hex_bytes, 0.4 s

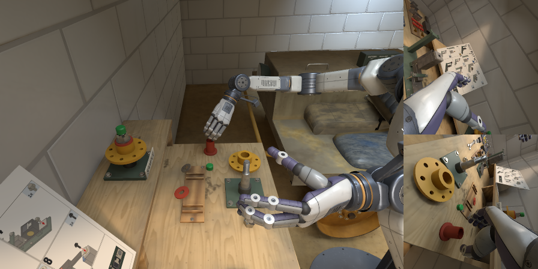R 27 561 843, -53 84 8, -15 0 -99, 56, tips 15 11 124, 21 82 125, 4 82 125, -13 83 121, -28 85 109. L 87 288 302, -84 -15 51, 53 -15 83, 96, tips 15 12 123, 21 -106 124, 4 -106 125, -13 -107 122, -28 -104 102. Base. Camera 658, -2 56 83, 100 4 0

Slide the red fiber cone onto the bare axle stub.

81B80082C8008008006A0800800800800800800800800800800800800800800800800800800800800800000800800800800800800800800800800800800800800800800800800
